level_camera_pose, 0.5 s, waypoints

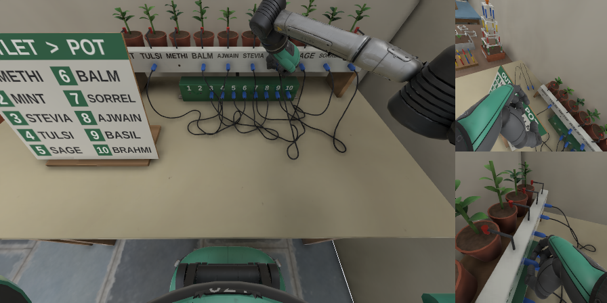R 167 282 540, -11 86 50, 99 13 -1, 1, tips 16 36 106, 19 60 109, 7 45 62, -10 43 56, -22 42 50. L -285 -6 307, 48 65 59, 87 -28 -40, 23, tips 16 -21 107, 16 -74 108, 6 -43 74, -10 -40 66, -21 -39 59. Base. Head 0 43. Camera 408, 0 82 57, 100 0 0
R542571385489586550599513499001t500500500i500500500m500500500r500500500l500500500 L429499327548565559587472460023t500500500i500500500m500500500r500500500l500500500 B500500500 E500500

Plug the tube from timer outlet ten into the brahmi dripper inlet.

R542571385489586549599514499013t500490501i498509499m500499505r500499502l501500500 L429499327548565559587472460026t500503499i500497500m500500499
